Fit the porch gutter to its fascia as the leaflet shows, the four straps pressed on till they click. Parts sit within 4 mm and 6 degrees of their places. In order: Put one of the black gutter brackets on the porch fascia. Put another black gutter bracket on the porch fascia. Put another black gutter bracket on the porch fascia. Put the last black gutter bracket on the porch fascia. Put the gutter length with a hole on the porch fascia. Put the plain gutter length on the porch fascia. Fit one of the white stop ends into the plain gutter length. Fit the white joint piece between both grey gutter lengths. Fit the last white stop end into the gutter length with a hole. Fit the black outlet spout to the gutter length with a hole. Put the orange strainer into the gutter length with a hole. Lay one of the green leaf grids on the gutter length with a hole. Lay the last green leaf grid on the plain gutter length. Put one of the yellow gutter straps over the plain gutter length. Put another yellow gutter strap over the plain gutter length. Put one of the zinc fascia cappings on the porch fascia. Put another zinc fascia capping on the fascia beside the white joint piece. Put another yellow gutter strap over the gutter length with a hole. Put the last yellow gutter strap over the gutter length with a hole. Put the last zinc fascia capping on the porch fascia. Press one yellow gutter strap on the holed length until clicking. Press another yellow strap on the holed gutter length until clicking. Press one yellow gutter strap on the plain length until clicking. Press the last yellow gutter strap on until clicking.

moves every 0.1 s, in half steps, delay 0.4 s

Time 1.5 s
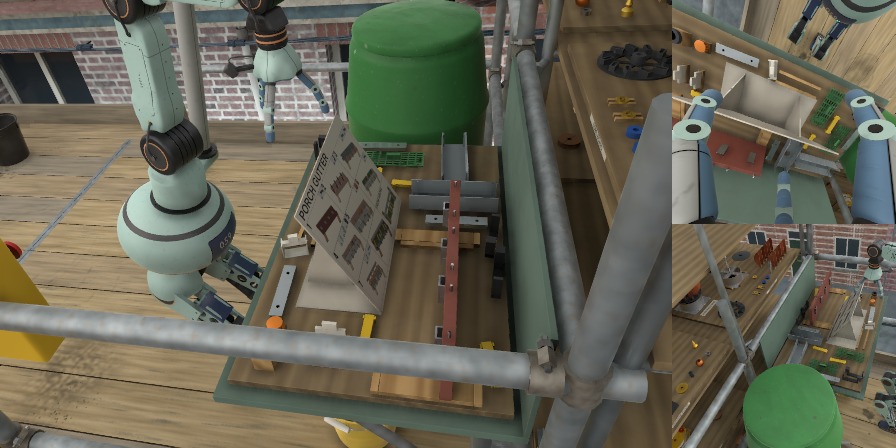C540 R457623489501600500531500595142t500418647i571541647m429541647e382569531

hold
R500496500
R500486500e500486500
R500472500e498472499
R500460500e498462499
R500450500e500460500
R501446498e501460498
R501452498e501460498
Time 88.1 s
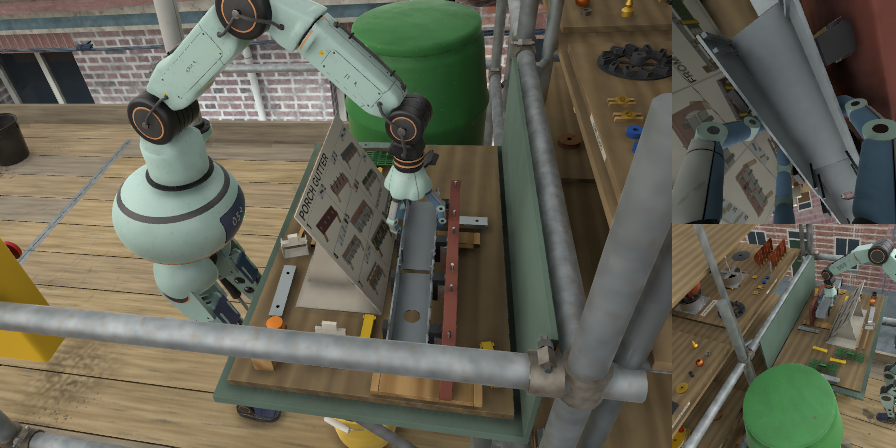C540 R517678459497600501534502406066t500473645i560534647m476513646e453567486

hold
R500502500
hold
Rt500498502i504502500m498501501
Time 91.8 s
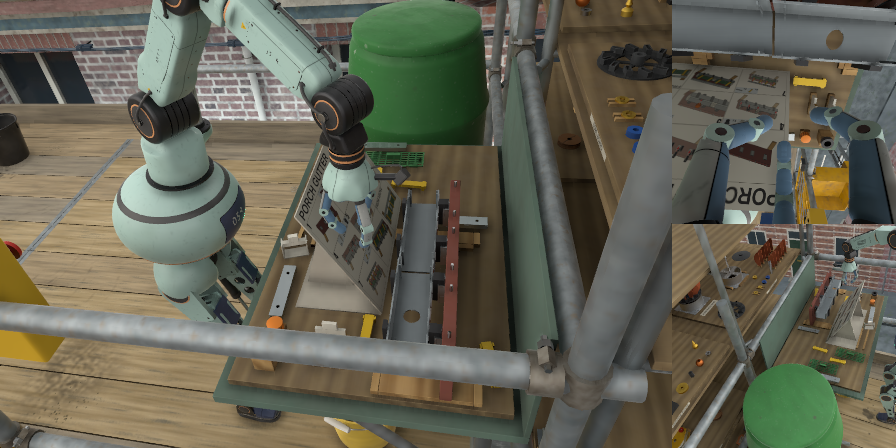C540 R486652425500600501430500428041t500476647i533519647m480512647e429552476

R486588486500516500500t500499500m499501500
R495586496
R500584500i499499500
R499578502
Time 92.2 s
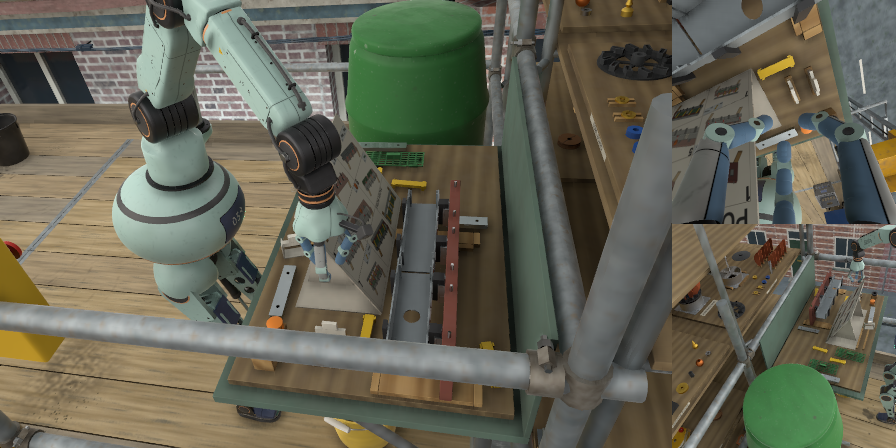C540 R475663412500600501407500463029t500479646i522513646m482510646e428556467

R499560502
R500538500
R500518500
hold
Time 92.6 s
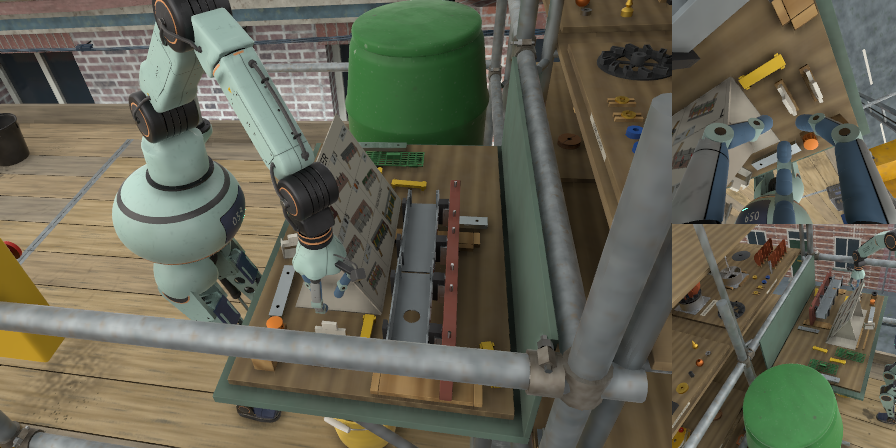C540 R474682410500600501406500467031t500477647i521512647m480512646e434564461

hold
hold
R500506500498500499500
R500516500498498499500
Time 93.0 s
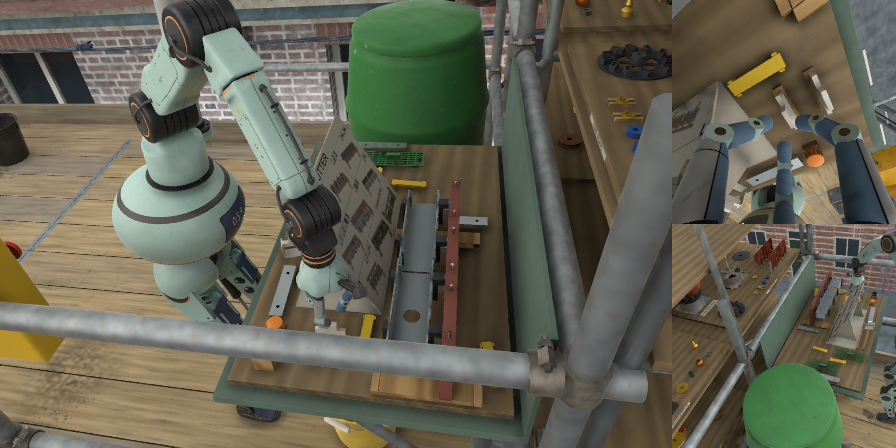C540 R474689410500600501406500467031t500477647i521512647m480512646e435567459

R497528500
R498534499
R500528497498500499500
R500520497
hold
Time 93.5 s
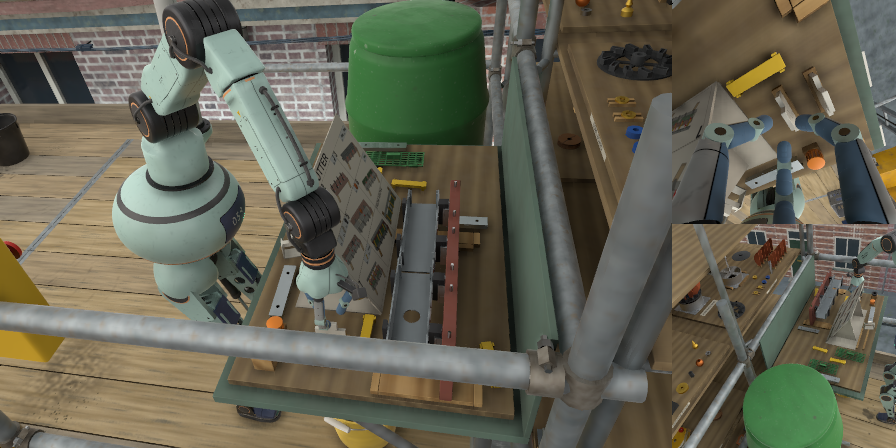C540 R474691411501600500406500466031t500477647i521512647m480512646e436568458

R498502499
hold
hold
Rt500505500i495497500m504497500
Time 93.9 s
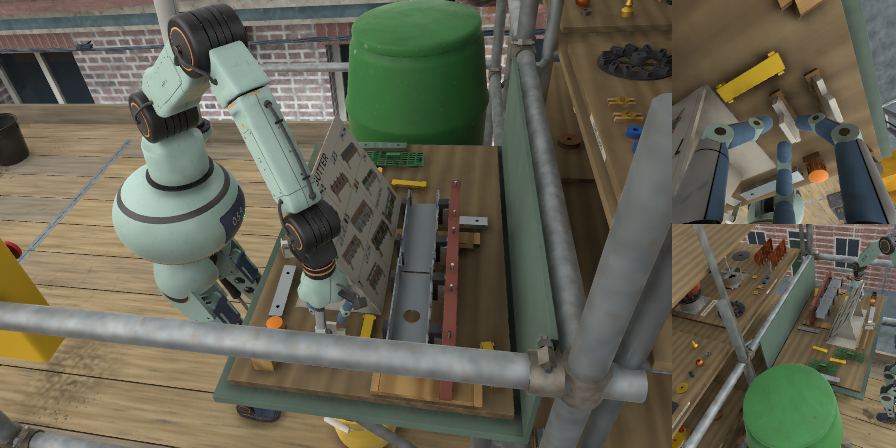C540 R474697410501600499406501466031t500477647i521512647m480512646e437571457

hold
Rt500505500i495497500m504497500
Rt500505500i495497500m504497500
Rt500505500i495497500m504498500
Rt500505500i495497500m504498500
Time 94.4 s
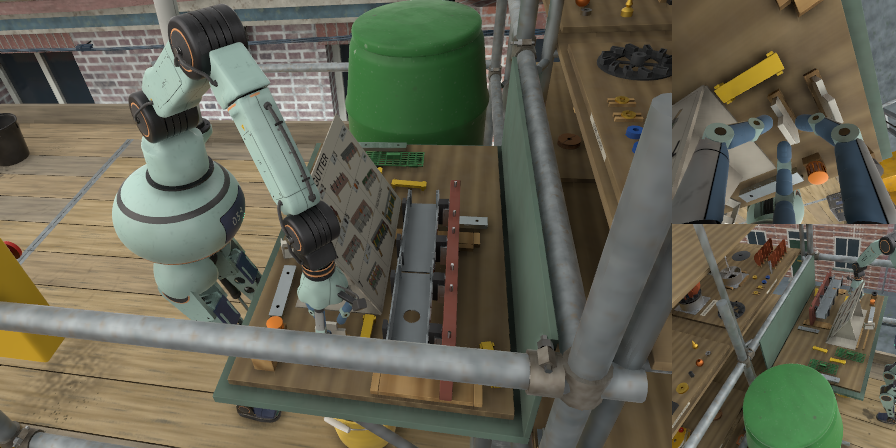C540 R473697410501600499406501466027t500479647i519511647m481511647e437571457

Rt500505500i494497499m505498500
Rt500505500i498499499m505498500
Rt500500499m505497500
Rt500499499m506497499
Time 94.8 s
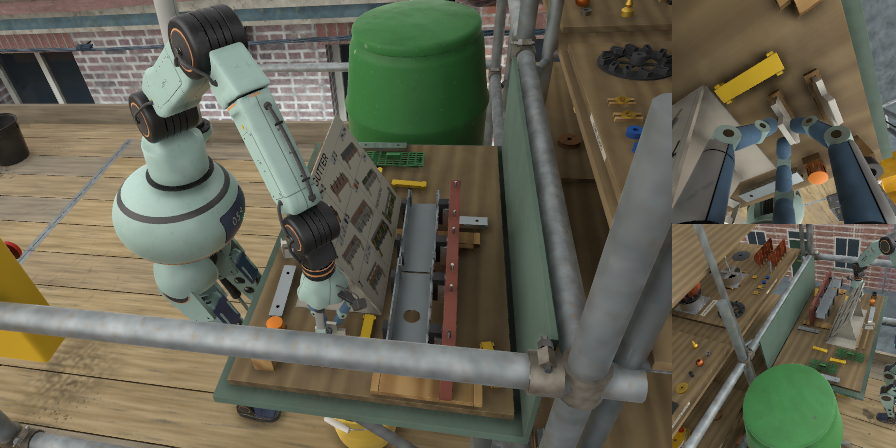C540 R473697410501600499406501466014t500485647i513507647m486508647e437571457

Rm506497499
Rm504498499
Rt500506498i491495495m509496495
Rt500512494i483491490m515492489
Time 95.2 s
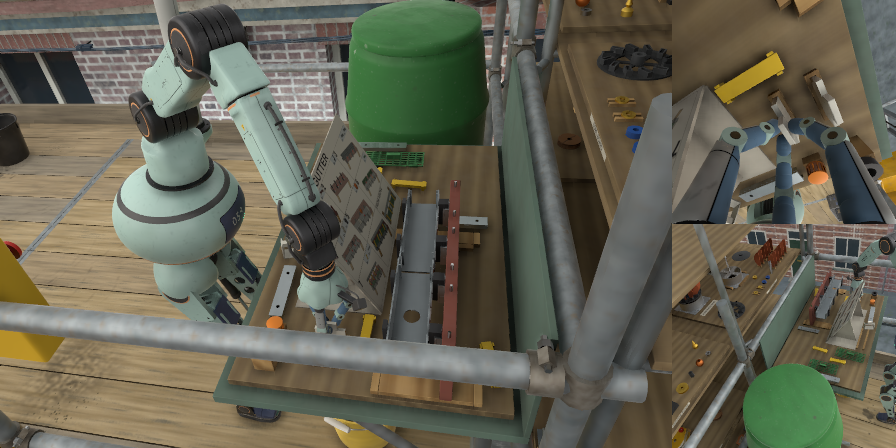C540 R473697410501600499406501466010t500488647i512507647m490505647e437571457

R500498500t500516492i478488486m521490485
R500488500m519491487
R500472500t500512493m518492488
R500446500i479488486
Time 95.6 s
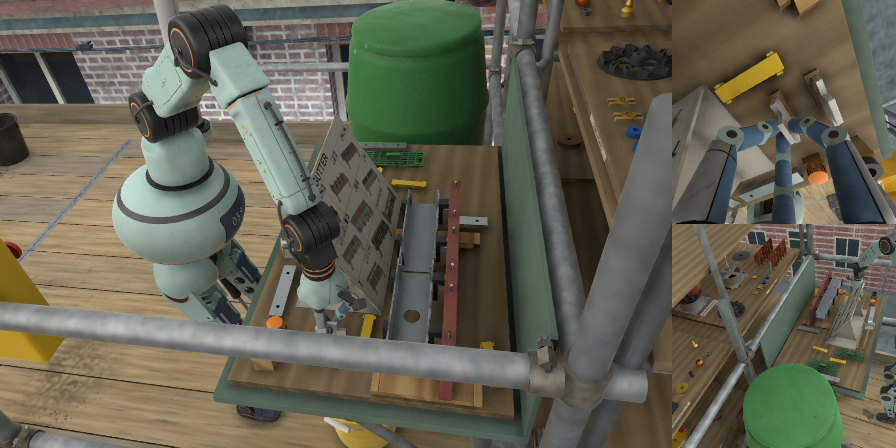C540 R473697410501600499406501466006t500489646i512506647m493502646e437571457

R500422500m518493488
R501398498
R501386498
R501384498
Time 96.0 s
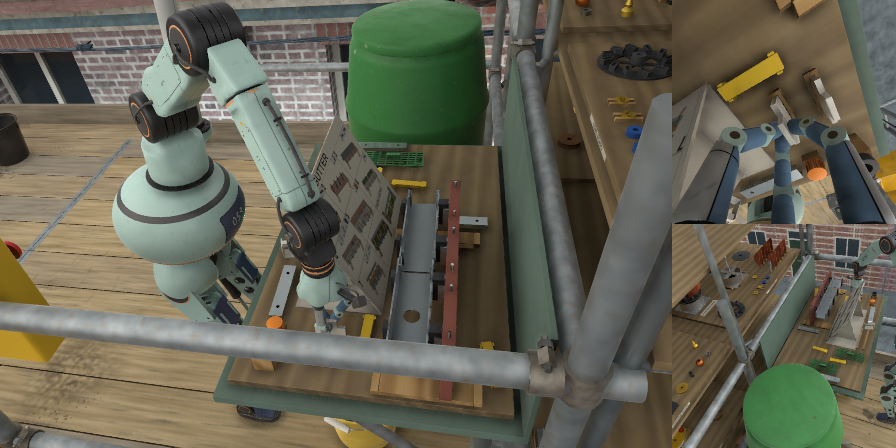C540 R473693410501600499406501466002t500491645i511506646m494501645e435567459

R503384503
R513388516
R527402536500500500500
R547438563500500497500
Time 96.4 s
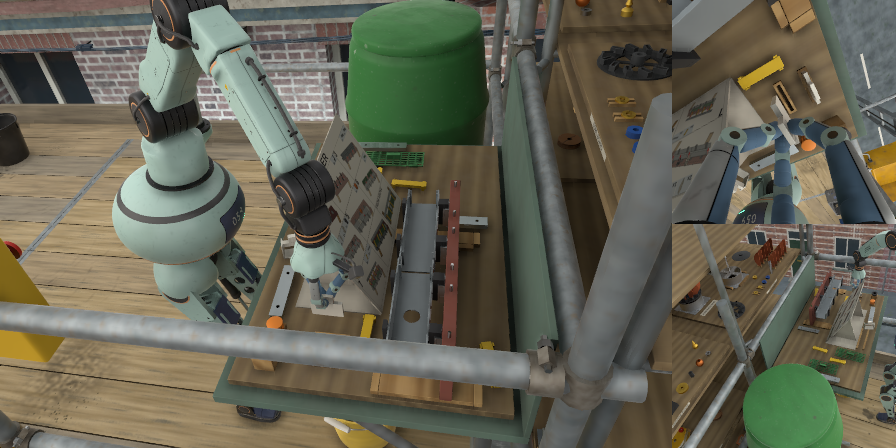C540 R473670410501600499406501466002t500491645i511506646m494501645e428556467

R561476583
R569500592501500496500
R571510596500500494500
R568514596500500494500m518494489
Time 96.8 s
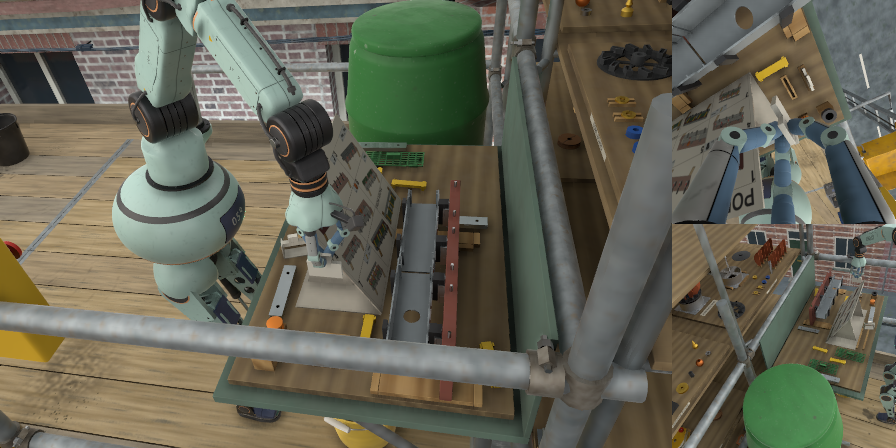C540 R477648415502600498406501466002t500491645i511506646m494501645e424549477

R569514595501500496500
R569514595501500496500
R568514593500500494500
R568512593501500493500
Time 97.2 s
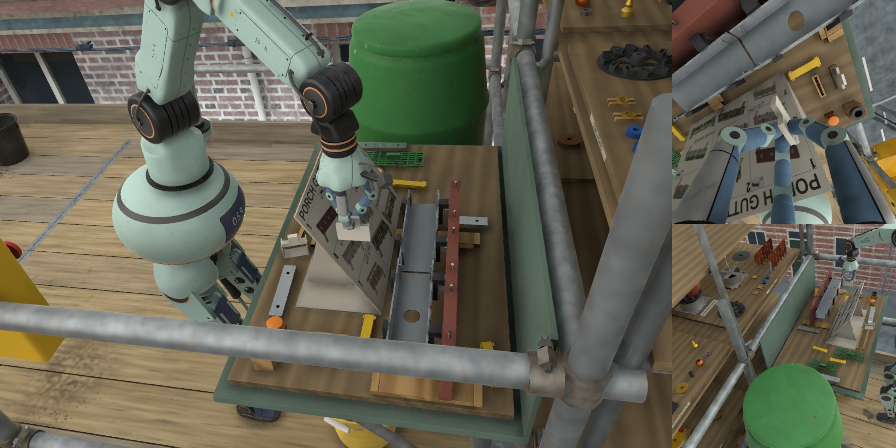C540 R492648435505600498406504466002t500491645i511506646m494501645e428548485

R569512595501500493500
R569512595500500494500
R568514593500500494500i479487485m518495488
R558514583
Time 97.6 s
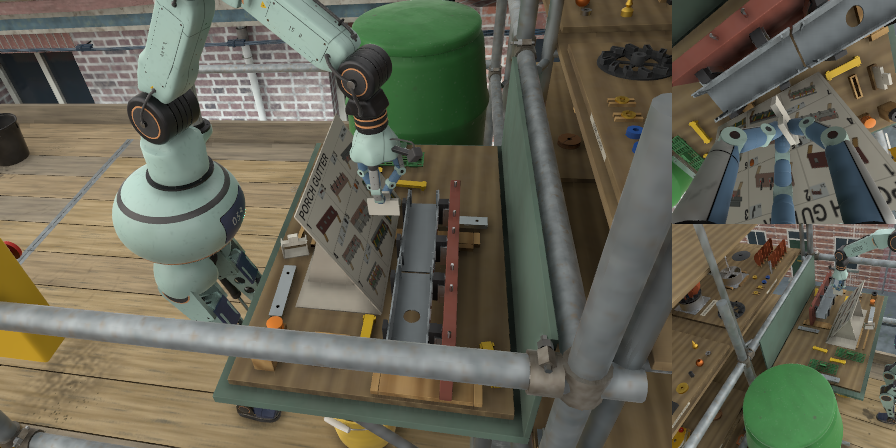C540 R507651456508600498406507466002t500491645i511506646m494501645e434549492

R548516567501500496500
R531522541
R513524519
R503514503
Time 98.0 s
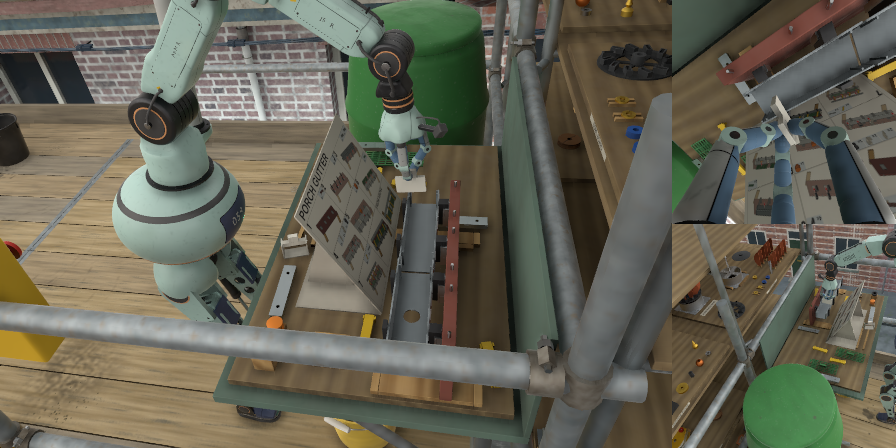C540 R522653477512599497407510466002t500491645i512506646m494501645e441553498

R500506500
hold
hold
R497508500494500498500
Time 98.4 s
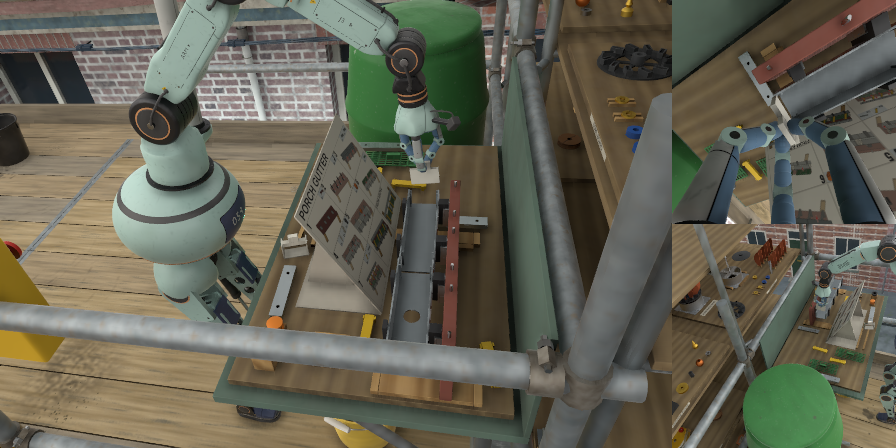C540 R528658484513599497407512466002t500491645i512506646m494501645e445555500

R493518502488500495500t500511494m518496489
R495518503491500495500
R499514502
R498512499
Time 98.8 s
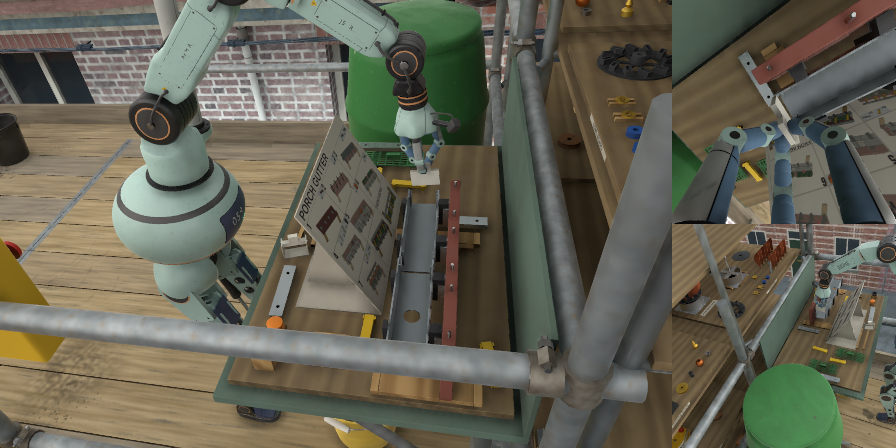C540 R528658484514599497407512466002t500491645i512506646m494501645e445555501

R497510500499500502500
R494506500500500503500
R494504500500500506500
R501504498502500510500
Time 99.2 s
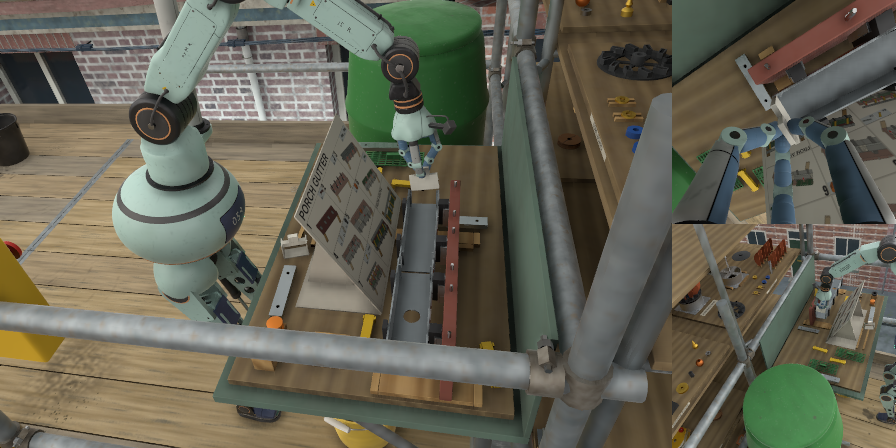C540 R527662485516598492407513466002t500491645i512506646m494501645e445555501

R507506498503500515500
R510508498503500515500
R508512499503500513500
R504516501501500508500
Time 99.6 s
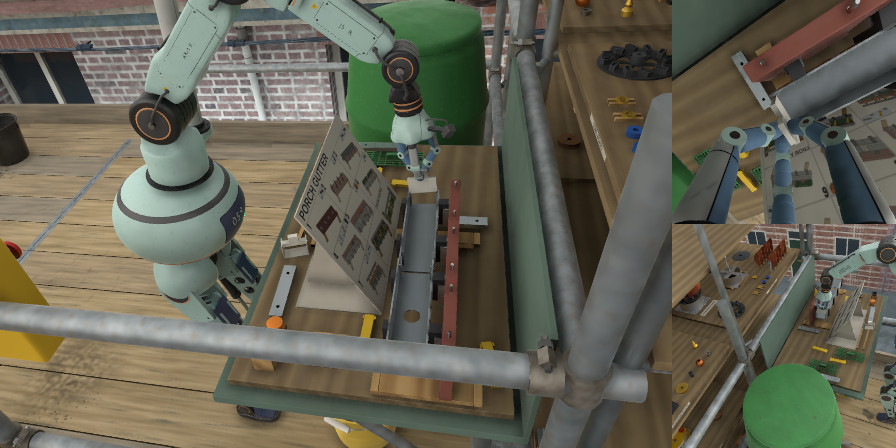C540 R526663485513599492407510465002t500491645i512506646m494501645e446557501

R503520500
R503526500
R501528498i478487485m518497490
R500526500
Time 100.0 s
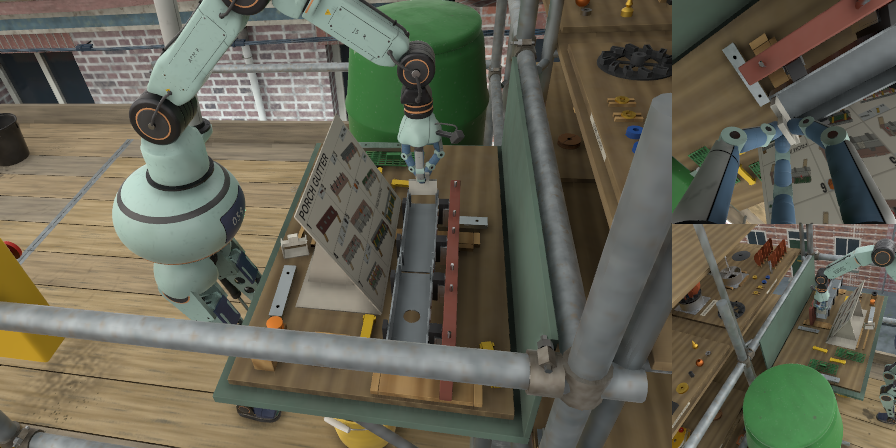C540 R528665484503600494406501466002t500491645i512506646m494501645e452562500

R500520500t500512493i479489486m518492487
R500510500
R500504500
hold
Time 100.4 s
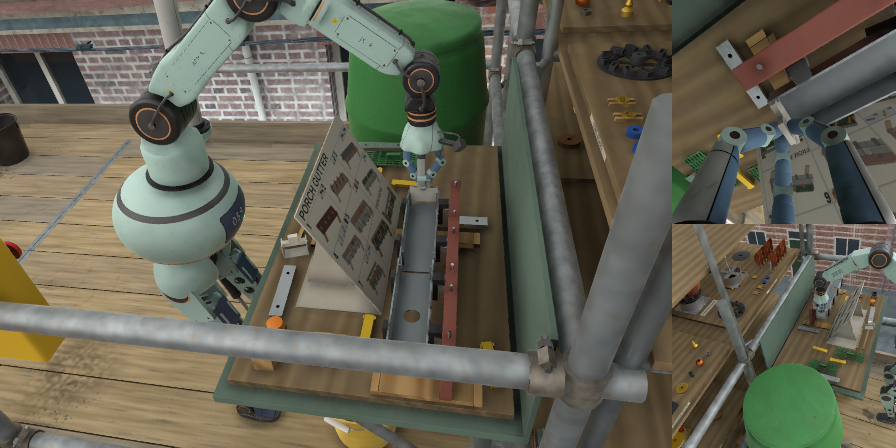C540 R528671484502600494406500466002t500491645i512506646m494501645e454565500

hold
Rt500509495i484491490m514494491
Rt500503498i494497497m505498497
Rt500499500i501500500m499501500
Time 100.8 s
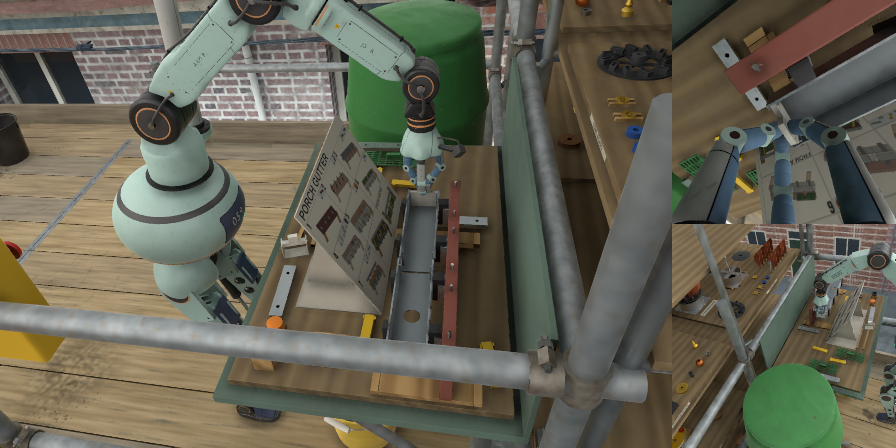C540 R528673484502600494406500466004t500490645i512506647m494501645e455565500

Rt500497500i503501500m497502500
Rt500495500i504502500m496503500
Rt500486501i510507500m485510501
Rt500486501m485510501
Rt500491501i505504500m490508501
hold
Rt500500501
R500498500
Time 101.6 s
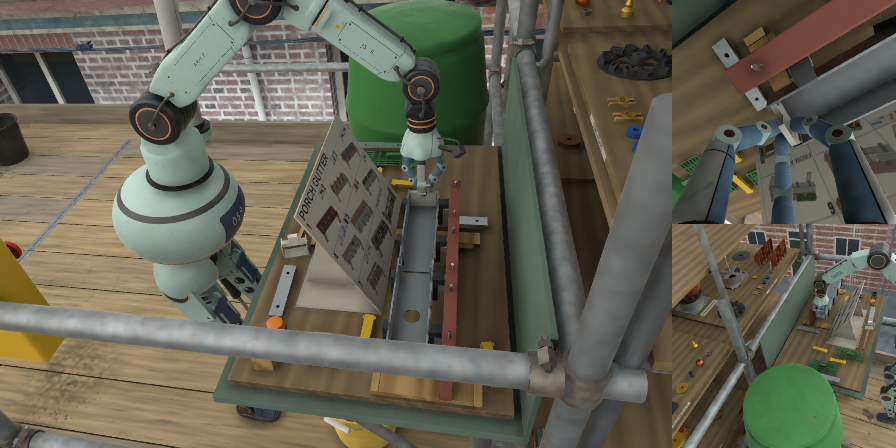C540 R528673484502600494406500466021t500481645i519510647m486507646e455565500

R500488500
R499474502
R494452510500496500500
R482436519502488501500
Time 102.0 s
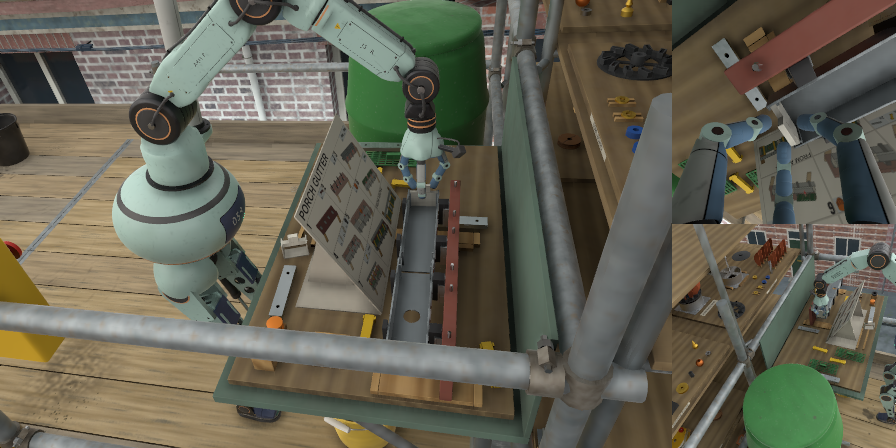C540 R528673484502600494406500466034t500475646i522513647m479512646e455565500

R450430510502478501500
R420432498500470503500
R404432493502466504500
R401432490502466504500
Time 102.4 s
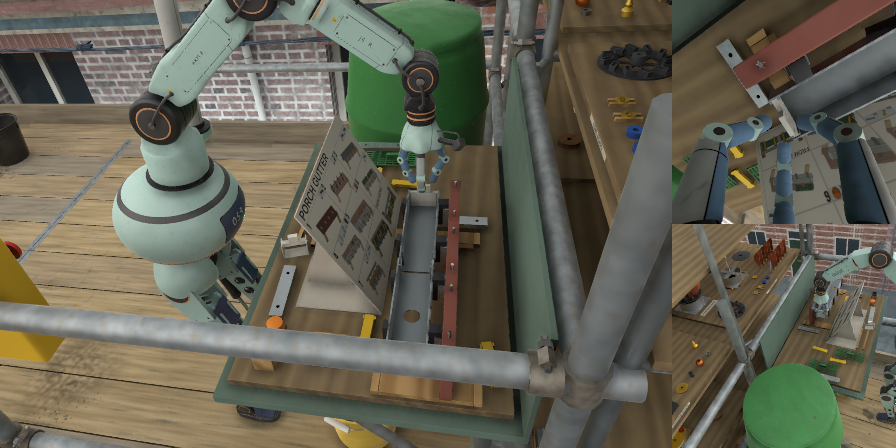C540 R527665486502600494407500463033t500475647i522513647m479512646e450560501

R401432490502466504500
R403434491502464504500
R401434490502464504500
R400440489502462504500
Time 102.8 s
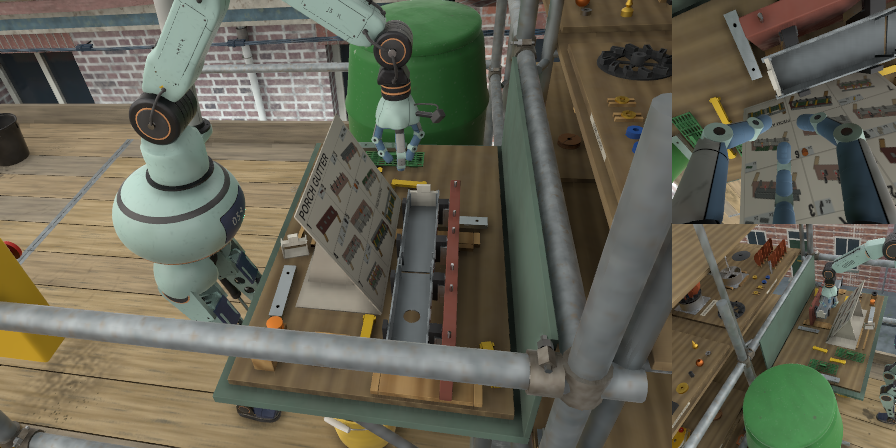C540 R510651486502600495418499443033t500475647i522513647m479512646e431546503

R392458485502456504500
R389482483502448504500
R393516478502442504500
R398546475502440504500
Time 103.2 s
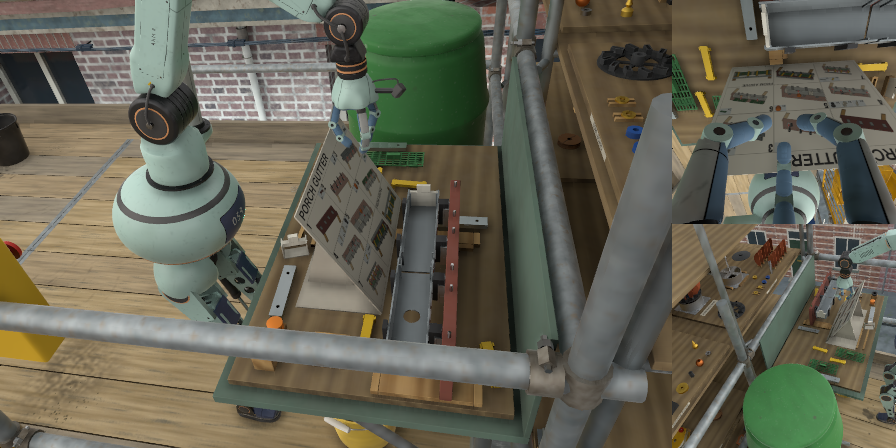C540 R489636484502600497435499424033t500475647i522513647m479512646e409536506

R414568475502444504500
R426580477502450504500
R442588482502458501500
R459592487502468501500
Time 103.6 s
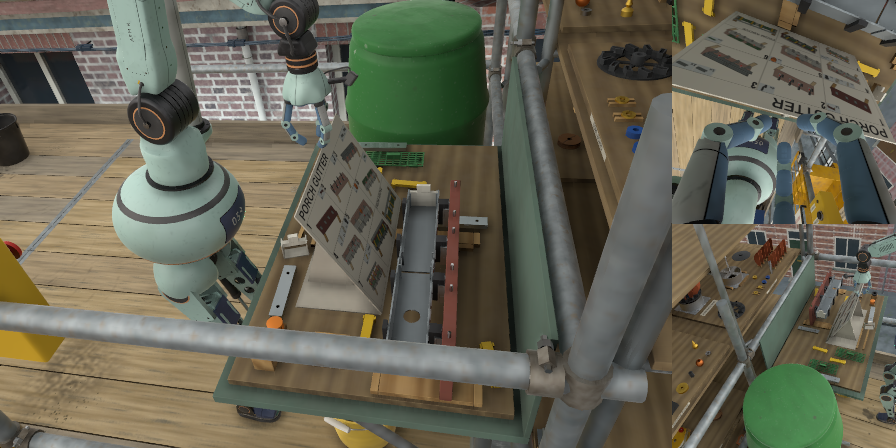C540 R466636480502600498470499405033t500475647i522513647m479512646e393533510

R475592492502478501500
R488590495500488500500
R498590499499494502500
R504586501
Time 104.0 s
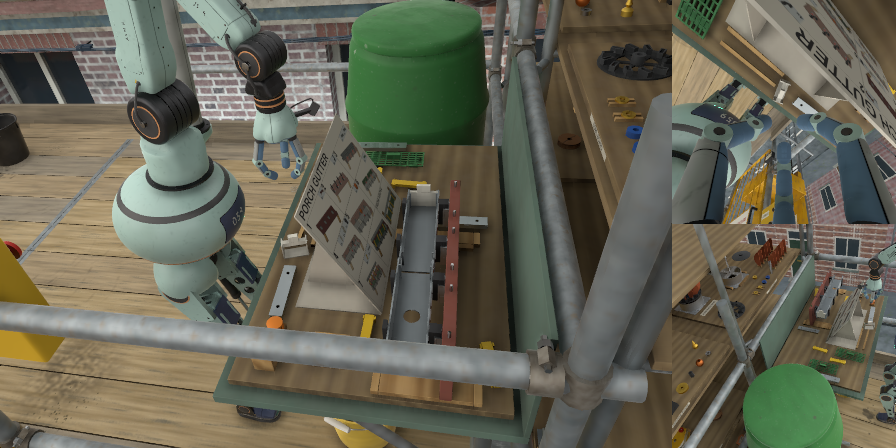C540 R451654476501600500505500400033t500475647i522513647m479512646e397534508

R506584502
R504576501500500497500
R503558500
R503536500
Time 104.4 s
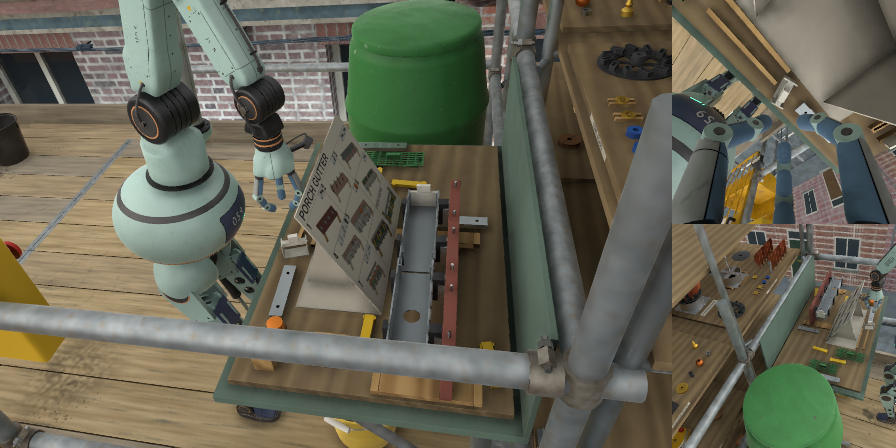C540 R449674475499600500513500401033t500475647i522513647m479512646e414538498

R503516500
hold
hold
R500506500
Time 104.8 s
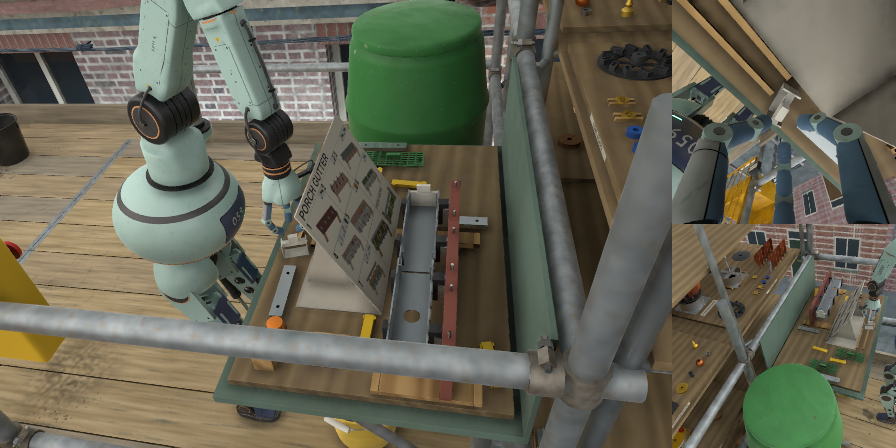C540 R450688475500600500513500401033t500475647i522513647m479512646e426545491

R500514500
R500524500
R500530500
R500528500
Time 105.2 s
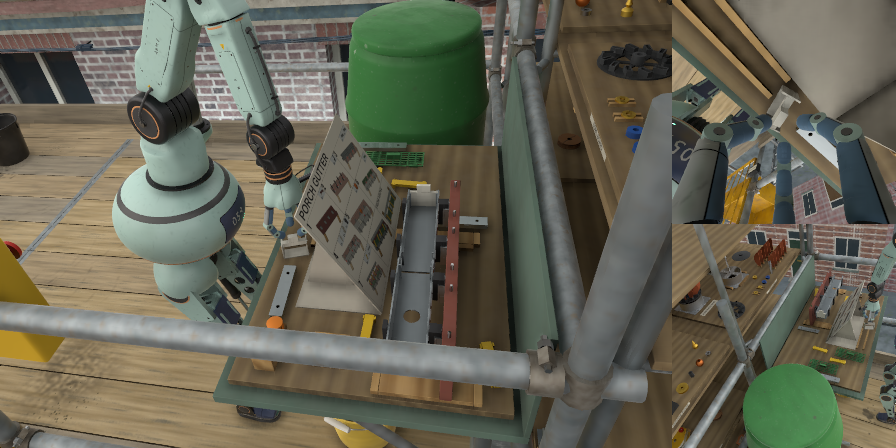C540 R450690475500600500513500401033t500475647i522513647m479512646e427546490

R500518500
R500508500500502500500
hold
R500500500
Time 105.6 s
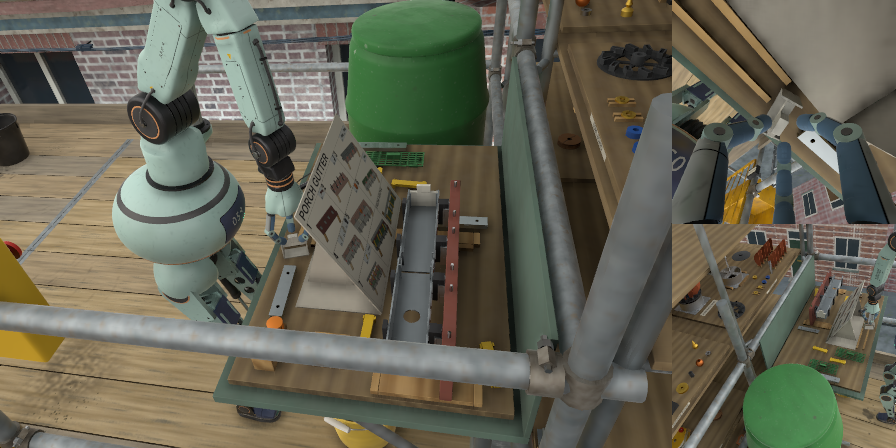C540 R450696474500600500513500401033t500475647i522513647m479512646e432550487

hold
Rt500504501i497498501m503498501
hold
Rt500504501
Rt500504501i497498501m503498501
Rt500504501i496498500m503498501
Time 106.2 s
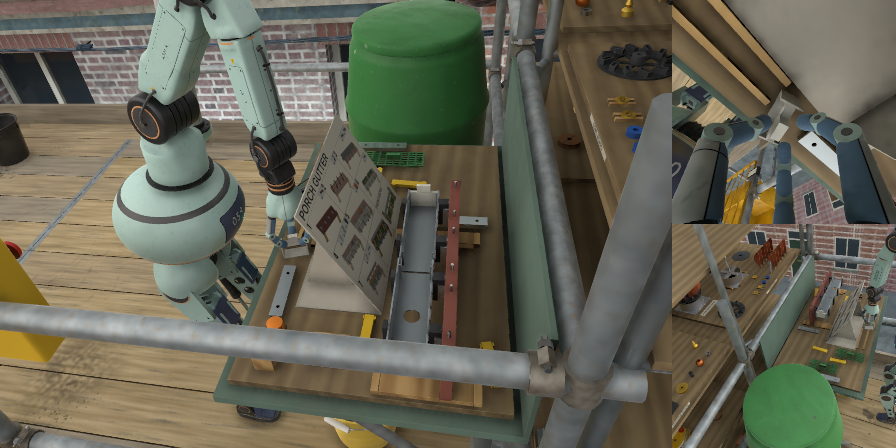C540 R450697475500600500512500401033t500476647i522513647m479512646e433550487

Rt500504500i496498499m503498500
Rt500506500i495497499m505497499
Rt500507499i495497499
Rt500507499m505497499
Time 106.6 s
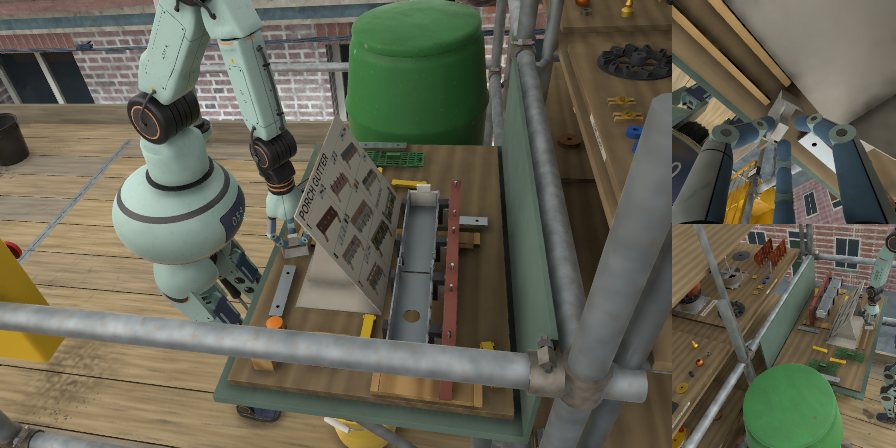C540 R450697475500600500512500401025t500481648i519511648m482510648e433550487

Rt500509497i495496498m506496498
Rt500511495i494495497m506495497
Rt500513494m506494497
Ri494494497
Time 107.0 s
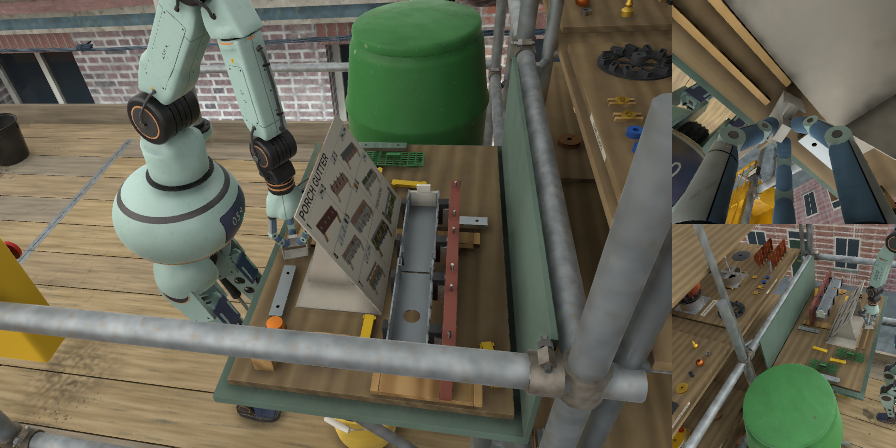C540 R450697475500600500512500401017t500485649i515509648m485509648e433550487

R500498500t500513494i495493497m505492497
R500488500
R499472502
R496446502
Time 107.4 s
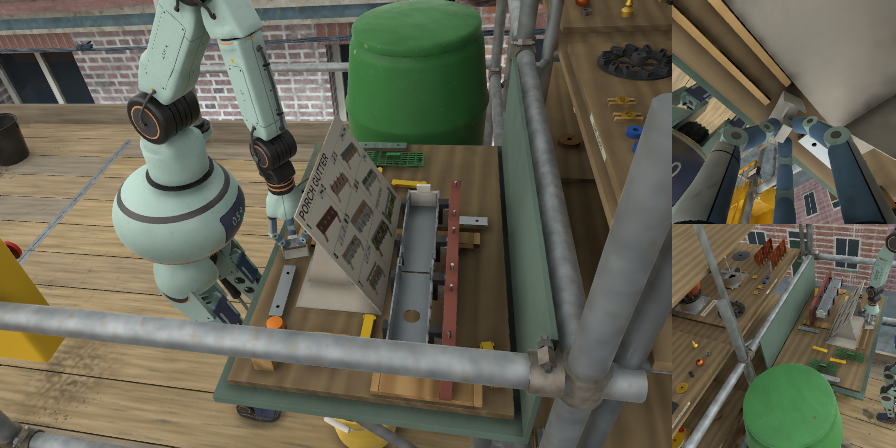C540 R450697475500600500512500401016t500487649i515510648m486510648e433550487

R496422502
R494400500
R494388500
R498384499
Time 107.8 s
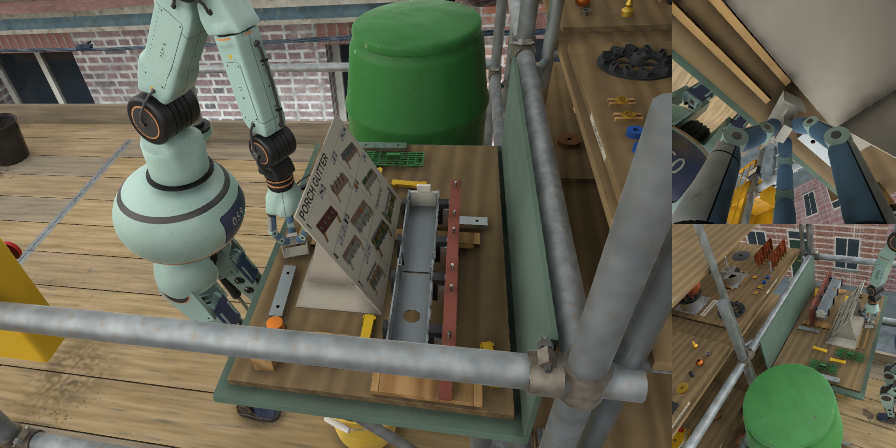C540 R450692475500600500512500401016t500487648i515510648m486510648e427546490

R504382495
R515382489
R523384482
R532390475
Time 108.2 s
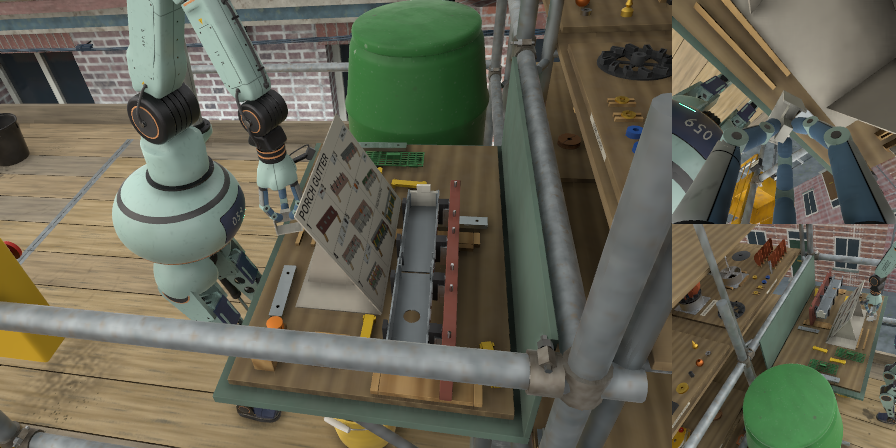C540 R449670475501600500512500401016t500487648i515510648m486510648e405535503

R540392471
R550398466
R560408459500504500500
R576442449500508497500
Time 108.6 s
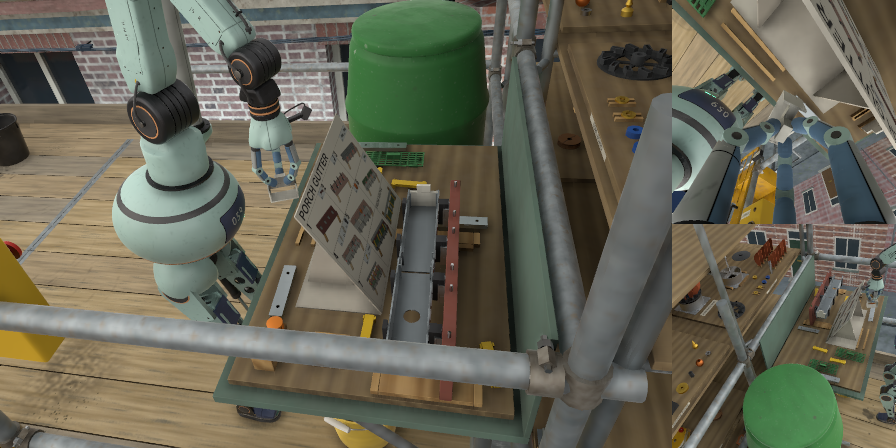C540 R452645472501600500512500401016t500487648i515510648m486510648e391533511

R591478441500510494500
R596518442499514492500
R592548447498516490500
R586566450498514490500
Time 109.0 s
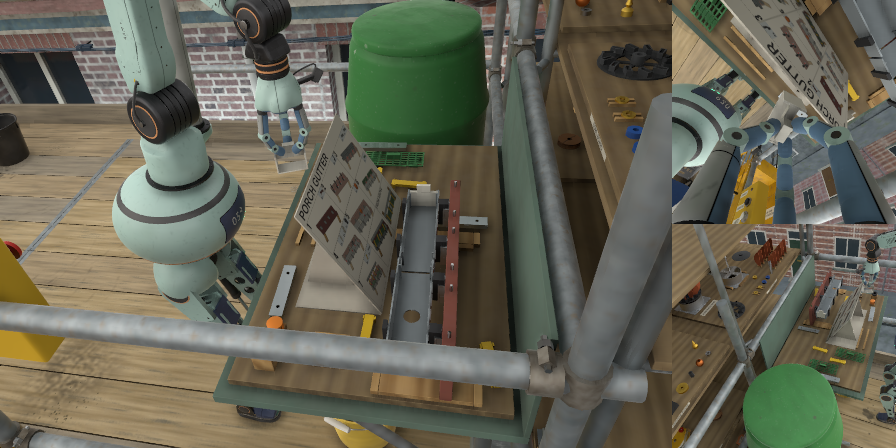C540 R463624464501600500510500401016t500487648i515510648m486510648e396533508

R585574451498514490500
R584576453499516489500
R584576453499516489500
R582574452499514489500
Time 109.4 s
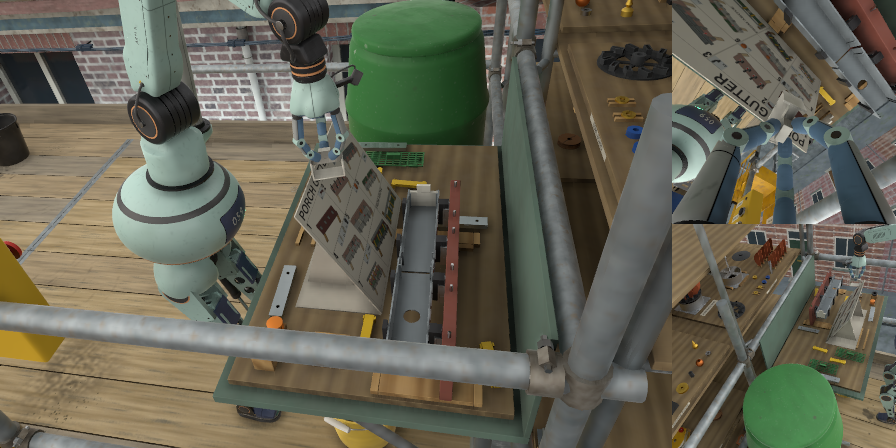C540 R483628452506600499500499400016t500487648i515510648m486510648e413538497

R582574452499514489500
R574566450499512492500
R558552452
R539536462498502496500
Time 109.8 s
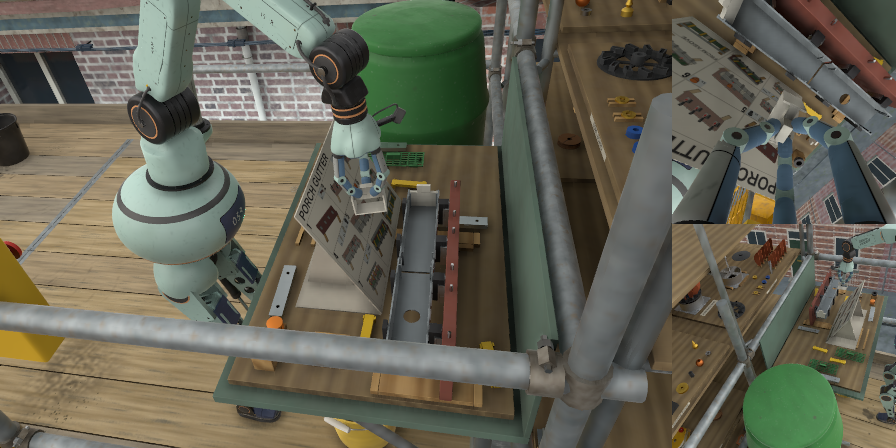C540 R501644442512599498489499401016t500487648i515510648m486510648e429548486

R525524474
R510510488
hold
hold
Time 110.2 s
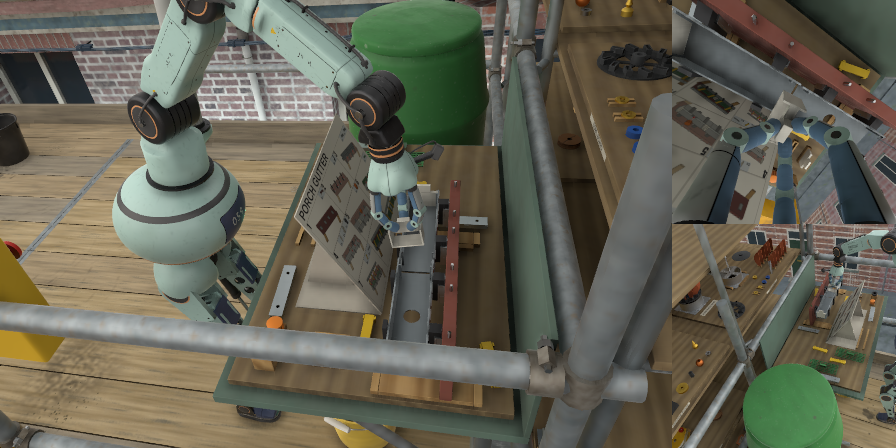C540 R515656432516599497482500402016t500487648i515510648m486510648e441559477

R500502500
hold
hold
hold
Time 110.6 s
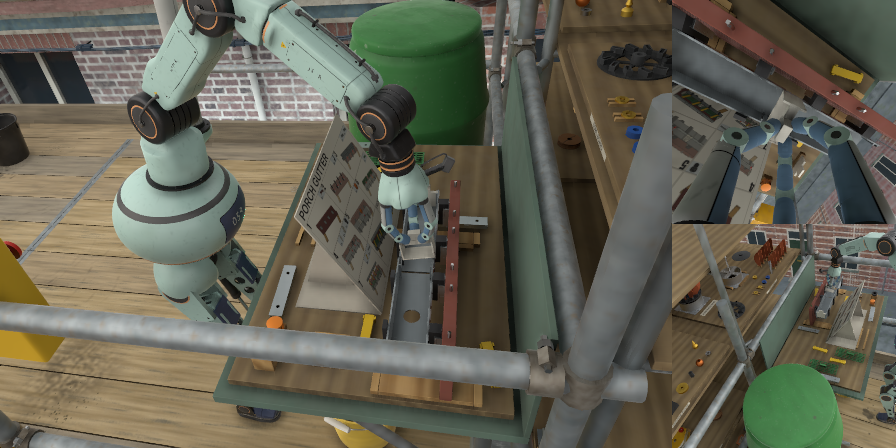C540 R517658429517598496482499402016t500487648i515510648m486510648e442561476

hold
R500502503500504500500
R500504506497506500500
R499506507497506500500
R499506507497506500500
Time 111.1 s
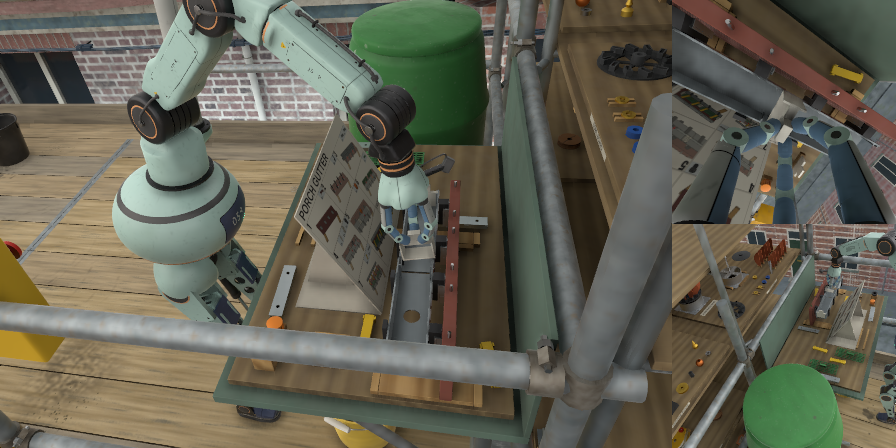C540 R517658429517598496482499402016t500487648i515510648m486510648e442561476

R500508503
R500512500
R498512499
R497510500
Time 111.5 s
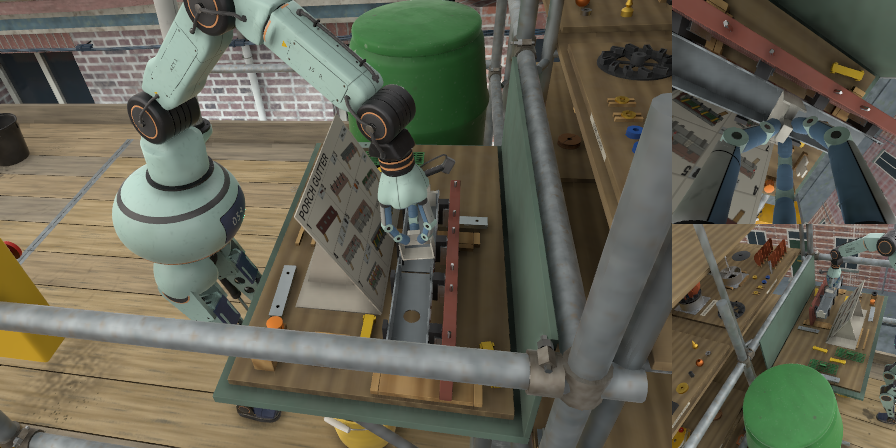C540 R517659430517598494477498403016t500487648i515510648m486510648e442560477

R496506502500500503500
R494502500502500507500
R500502500503500513500
R507504498503500521500
